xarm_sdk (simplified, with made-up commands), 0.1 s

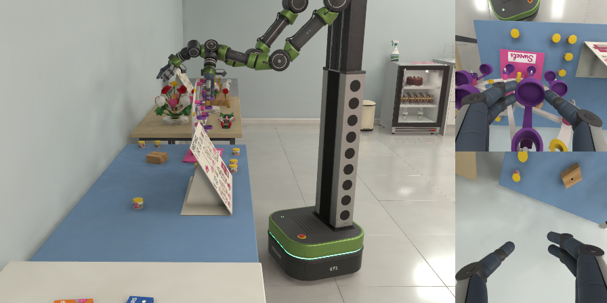R 831 -297 397, 71 20 -67, -27 96 0, 52, tips 0 -35 145, 12 34 147, -12 34 147. L 645 19 333, 2 -2 -100, 36 93 -1, 40, tips 0 28 144, 12 -29 146, -12 -29 146. Base. Camera 1198 2136 706, -28 -92 -29, -96 29 0
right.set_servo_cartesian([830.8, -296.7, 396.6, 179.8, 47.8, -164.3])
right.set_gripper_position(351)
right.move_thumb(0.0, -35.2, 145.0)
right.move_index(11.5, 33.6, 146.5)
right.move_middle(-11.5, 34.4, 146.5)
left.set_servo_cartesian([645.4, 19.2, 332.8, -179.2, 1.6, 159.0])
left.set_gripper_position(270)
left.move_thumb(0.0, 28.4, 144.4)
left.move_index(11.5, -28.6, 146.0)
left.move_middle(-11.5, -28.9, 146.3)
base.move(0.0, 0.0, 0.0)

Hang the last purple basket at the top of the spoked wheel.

right.set_servo_cartesian([830.7, -296.7, 396.7, 179.9, 47.8, -164.3])
right.set_gripper_position(353)
right.move_thumb(0.0, -35.4, 145.1)
right.move_index(11.5, 34.2, 147.2)
right.move_middle(-11.5, 34.5, 146.4)
left.set_servo_cartesian([655.0, 15.9, 332.6, -179.2, 1.7, 159.0])
left.set_gripper_position(165)
left.move_thumb(0.0, 17.4, 141.4)
left.move_index(11.5, -19.5, 143.9)
left.move_middle(-11.5, -18.8, 144.1)
base.move(-0.1, -0.1, 0.0)
